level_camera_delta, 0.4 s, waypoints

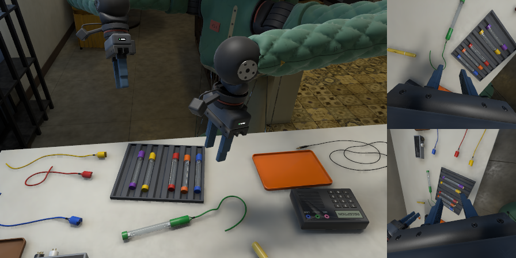R -192 379 690, 9 86 -50, -45 48 75, 42. L 53 427 480, -15 99 -6, -47 -2 88, 40. Camera 1457, 0 61 79, 100 -1 0

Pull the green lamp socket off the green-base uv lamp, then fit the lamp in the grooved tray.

R518517360467518489500 L436602434494519509500
